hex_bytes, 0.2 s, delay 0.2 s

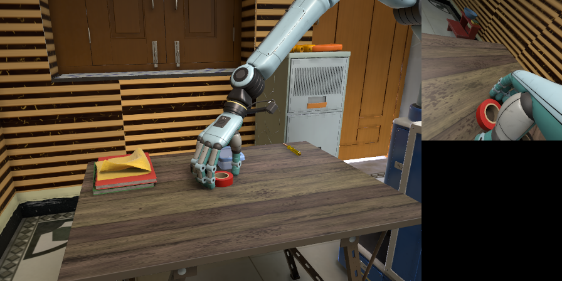R 28 341 782, 0 100 0, -68 0 -73, 84, tips 18 5 148, 25 107 149, 5 107 149, -15 108 145, -32 107 129. Camera 911, 0 30 95, 100 1 0

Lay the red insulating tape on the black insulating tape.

8008008008008008007A48018508007FF7AD8008007A18008007A68008087C1807
